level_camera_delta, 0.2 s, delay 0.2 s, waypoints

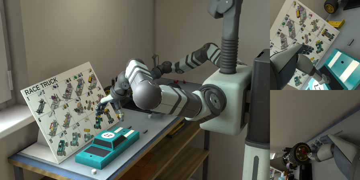R 3 695 2032, -52 -6 -85, -69 61 39, 19, tips 13 24 105, 20 55 105, 5 55 106, -8 34 55. L -105 658 1483, 0 100 -1, 78 -1 -63, 81, tips 13 16 99, 17 -95 101, 4 -96 102, -11 -96 99. Base. Camera 772, 0 35 94, 100 1 0

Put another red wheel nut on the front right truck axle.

R520490510509498497505t500497500i500502500m500502500r500500500 L500500500500500500500t500500500i500500500m500499500r500500501 B500500500
